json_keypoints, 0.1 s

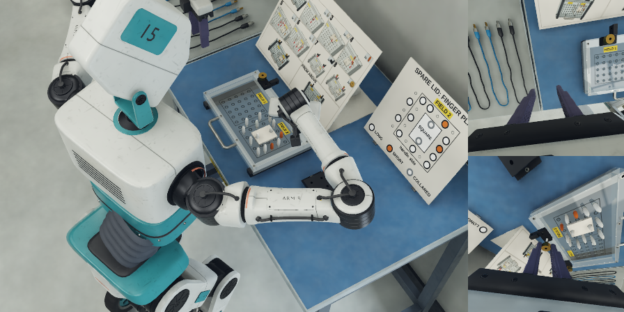R 477 -157 96, 47 29 -84, -53 85 0, 23. L 514 241 128, 0 0 -100, -36 -93 0, 56. Base. Camera -398 -762 1402, 41 40 -82, 66 -75 -4
{"right": {"points": [421.0, -191.8, 196.7, 488.3, -175.4, 96.4, 465.5, -138.8, 96.3]}, "left": {"points": [514.1, 241.5, 248.3, 500.4, 206.1, 128.4, 527.7, 276.5, 128.3]}, "base": [0.0, 0.0, 0.000]}

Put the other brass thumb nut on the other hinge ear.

{"right": {"points": [420.2, -192.3, 194.7, 481.3, -166.2, 94.4, 470.6, -149.0, 94.3]}, "left": {"points": [514.1, 241.5, 248.4, 500.3, 206.1, 128.4, 527.6, 276.6, 128.3]}}
